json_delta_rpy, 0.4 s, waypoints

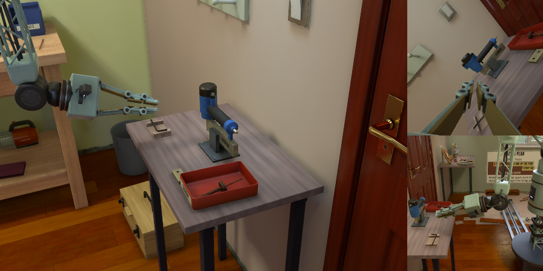R 817 473 133, 95 -10 -29, -30 -51 -81, 10. Base. Camera 538 -681 672, 32 81 -48, 92 -38 -3

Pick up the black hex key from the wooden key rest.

{"arm": {"position": {"x": -22.3, "y": 36.3, "z": -48.2}, "rotation": {"roll": 19.7, "pitch": 4.2, "yaw": -4.8}}, "base": {"forward": -0.1, "left": -0.1, "turn_left": 0.0}}
